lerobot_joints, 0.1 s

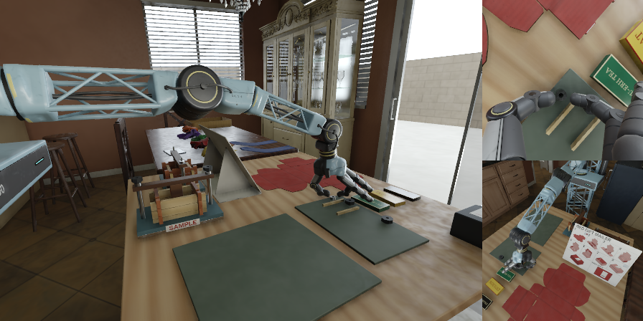R joints -9 85 -19 28 23 53 49, 1073 83 25, 26 3 -96, 62 -77 14, 24, tips 0 -25 158, 30 125 157, 0 23 161, -30 125 157. Torso joints 529. Base. Camera 411 -573 439, 37 88 -29, 92 -40 -4
{"j1.pos": -8.8, "j2.pos": 85.5, "j3.pos": -18.5, "j4.pos": 28.1, "j5.pos": 22.6, "j6.pos": 52.6, "j7.pos": 48.7, "grip.pos": 16, "thumb_x.pos": 0.0, "thumb_y.pos": -24.6, "thumb_z.pos": 158.3, "index_x.pos": 30.3, "index_y.pos": 124.8, "index_z.pos": 156.9, "middle_x.pos": 0.0, "middle_y.pos": 22.6, "middle_z.pos": 160.6, "ring_x.pos": -30.3, "ring_y.pos": 124.9, "ring_z.pos": 156.9, "t1.pos": 529.5, "forward.pos": 0.0, "left.pos": 0.0, "turn_left.pos": 0.0}

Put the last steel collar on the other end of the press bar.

{"j1.pos": -8.6, "j2.pos": 86.7, "j3.pos": -18.7, "j4.pos": 26.3, "j5.pos": 22.3, "j6.pos": 53.5, "j7.pos": 49.0, "grip.pos": 16, "thumb_x.pos": 0.0, "thumb_y.pos": -25.3, "thumb_z.pos": 158.4, "index_x.pos": 30.3, "index_y.pos": 125.1, "index_z.pos": 157.1, "middle_x.pos": 0.0, "middle_y.pos": 22.7, "middle_z.pos": 160.5, "ring_x.pos": -30.3, "ring_y.pos": 124.7, "ring_z.pos": 156.5, "t1.pos": 529.5, "forward.pos": 0.0, "left.pos": 0.0, "turn_left.pos": 0.0}
